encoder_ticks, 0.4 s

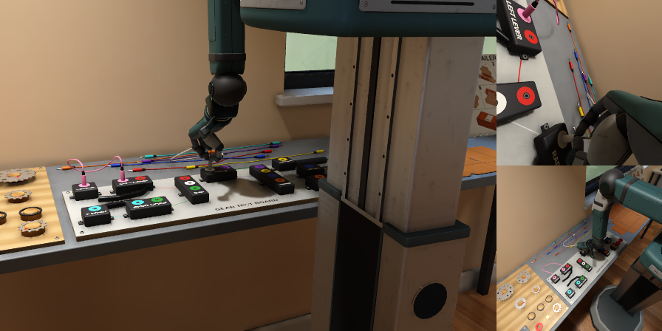R joints 88 78 106 -46 -31, 68 -475 56, -30 -16 -94, 43 -90 1, 0, tips 17 36 105, 19 54 107, 7 45 63. Torso joints 897. Base. Camera 401 660 426, -34 -89 -31, -94 35 2
3054,2941,3256,1520,1698,0,17,36,105,19,54,107,7,45,63,897,0,0,2048

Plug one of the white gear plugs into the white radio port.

3054,2935,3264,1522,1694,0,18,38,104,19,55,106,7,43,70,896,0,0,2048
